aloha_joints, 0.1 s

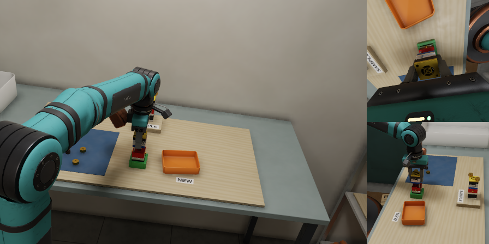R joints 3 -3 106 0 77 -106, 620 -35 930, 0 0 -100, -98 -22 0, 42. Camera -322 -348 1652, 83 15 -53, 26 -96 13
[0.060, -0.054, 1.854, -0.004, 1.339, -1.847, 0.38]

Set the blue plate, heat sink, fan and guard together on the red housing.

[0.061, -0.049, 1.883, -0.003, 1.305, -1.847, 0.29]
